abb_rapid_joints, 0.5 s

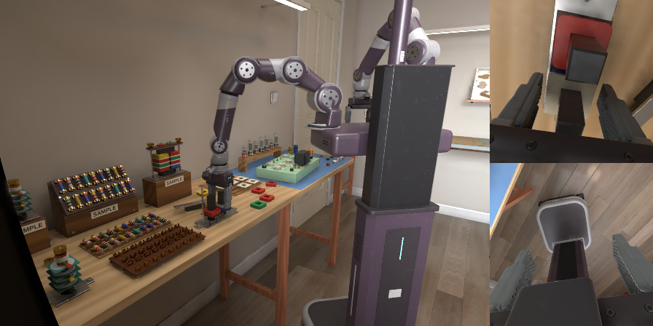R joints -17 4 20 122 0 34 17, 334 -101 303, 0 0 -100, 0 -100 0, 94. L joints 90 54 23 89 1 13 -136, 61 578 57, 0 0 -100, 71 70 0, 65. Torso joints 820. Base. Camera -1019 647 498, 96 -15 -26, -15 -99 0
T_ROB_R: MoveAbsJ [-17.3,4.3,19.7,122.2,0.0,33.9,17.3], vmax, fine, tool0;
T_ROB_R: g_MoveTo 94.0;
T_ROB_L: MoveAbsJ [89.9,54.2,23.1,89.4,0.7,13.2,-135.8], vmax, fine, tool0;
T_ROB_L: g_MoveTo 64.8;
Set_torso [819.6];
Set_base [0.0,0.0,0.0];

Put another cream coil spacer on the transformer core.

T_ROB_L: MoveAbsJ [89.8,42.2,21.6,96.9,0.5,19.1,-135.4], vmax, fine, tool0;
